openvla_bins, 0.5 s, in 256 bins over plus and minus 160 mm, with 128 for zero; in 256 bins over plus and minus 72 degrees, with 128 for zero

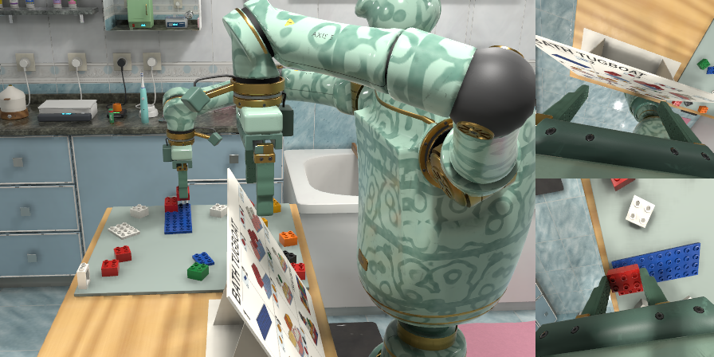R -209 26 1511, -1 94 35, 15 35 -93, 46. L -12 15 831, 0 94 35, -15 -34 93, 110. Base. Camera 619, 0 -94 -35

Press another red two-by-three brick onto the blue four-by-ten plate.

131 134 129 128 128 128 82 128 128 128 128 128 128 255 128 128 128
